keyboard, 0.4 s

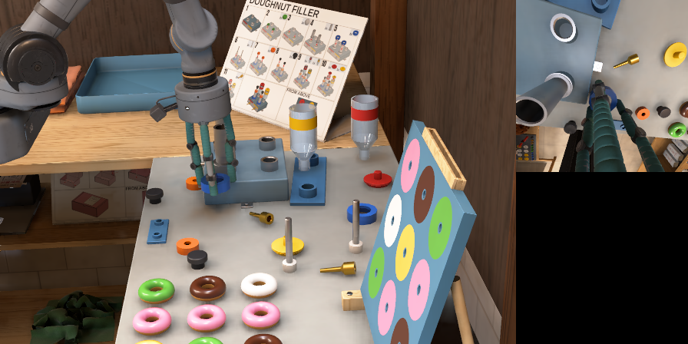R -114 694 1517, 7 100 0, 84 -5 -54, 56. Camera 764, -2 41 91, 100 4 0

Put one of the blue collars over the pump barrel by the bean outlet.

> r94 w9 q5 x8
